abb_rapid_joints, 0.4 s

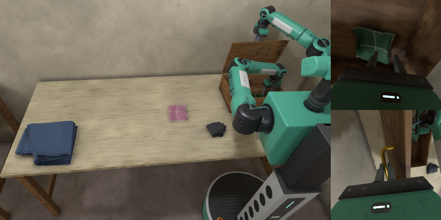R joints 107 0 -101 35 -71 98 -58, 772 -42 369, -1 0 -100, -100 -5 0, 10. L joints 89 -8 -107 67 -85 75 -101, 582 -155 79, -1 3 -100, 7 -100 -3, 45. Torso joints 629. Base. Camera -552 677 1169, 67 -6 -74, -6 -100 3
T_ROB_R: MoveAbsJ [107.2,0.4,-100.7,35.3,-71.5,97.9,-58.5], vmax, fine, tool0;
T_ROB_R: g_MoveTo 9.8;
T_ROB_L: MoveAbsJ [88.6,-7.8,-107.3,67.3,-84.8,75.3,-101.5], vmax, fine, tool0;
T_ROB_L: g_MoveTo 45.4;
Set_torso [628.8];
Set_base [0.0,0.0,0.0];

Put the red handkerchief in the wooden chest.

T_ROB_R: MoveAbsJ [107.3,0.5,-100.6,35.3,-71.5,98.0,-58.7], vmax, fine, tool0;
T_ROB_R: g_MoveTo 7.1;
T_ROB_L: MoveAbsJ [93.8,-6.5,-105.1,70.4,-81.2,78.3,-100.7], vmax, fine, tool0;
T_ROB_L: g_MoveTo 46.3;
